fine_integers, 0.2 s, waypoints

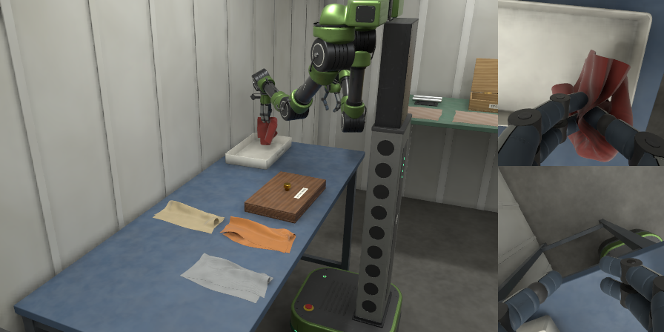R 266 -522 1043, -1 0 -100, -96 29 2, 36, tips 0 -27 146, 12 26 146, -12 26 147. L 532 -261 1019, 0 2 -100, 1 -100 -2, 0, tips 0 10 145, 12 -2 147, -12 -2 146. Base. Camera -343 1837 1690, 39 -84 -38, -91 -42 -1
26623,-52249,104309,18630,-25186,-199,3565,0,-2703,14569,1152,2580,14627,-1152,2565,14657,53248,-26127,101918,-31205,-214,43,0,0,976,14504,1152,-204,14697,-1151,-209,14632,0,0,0

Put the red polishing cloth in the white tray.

26624,-52251,104304,18631,-25188,-202,3564,0,-2704,14574,1152,2582,14633,-1152,2615,14623,53269,-27618,100614,-31618,-215,11,0,0,-1193,13316,1152,1584,13742,-1152,1470,13740,3,15,1
